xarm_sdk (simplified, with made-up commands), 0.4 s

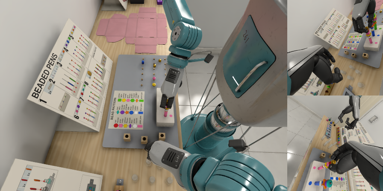R 362 98 172, 0 -2 -100, 42 91 -1, 17, tips 15 31 124, 24 62 125, 7 63 125. L 393 311 212, 0 -1 -100, -86 51 0, 13, tips 17 -27 106, 17 -66 107, 6 -44 74. Base. Camera 438 398 660, 2 -55 -84, -100 -3 -1
right.set_servo_cartesian([361.7, 97.7, 171.6, -179.2, 0.3, 155.2])
right.set_gripper_position(150)
right.move_thumb(15.1, 30.7, 124.0)
right.move_index(23.8, 62.2, 125.0)
right.move_middle(6.6, 63.1, 125.4)
left.set_servo_cartesian([393.1, 311.3, 211.9, -180.0, -0.3, -120.4])
left.set_gripper_position(111)
left.move_thumb(17.1, -27.4, 105.8)
left.move_index(17.4, -66.3, 107.4)
left.move_middle(6.3, -43.6, 74.0)
base.move(0.0, 0.0, 0.0)

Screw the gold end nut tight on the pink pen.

right.set_servo_cartesian([363.6, 97.9, 172.7, -179.6, -0.3, 192.6])
right.set_gripper_position(155)
right.move_thumb(15.1, 30.0, 124.4)
right.move_index(23.8, 62.6, 125.3)
right.move_middle(6.6, 63.3, 125.4)
left.set_servo_cartesian([393.1, 311.4, 211.6, -180.0, -0.3, -120.4])
left.set_gripper_position(116)
left.move_thumb(16.8, -27.5, 105.7)
left.move_index(17.4, -66.2, 107.3)
left.move_middle(6.3, -43.8, 73.5)
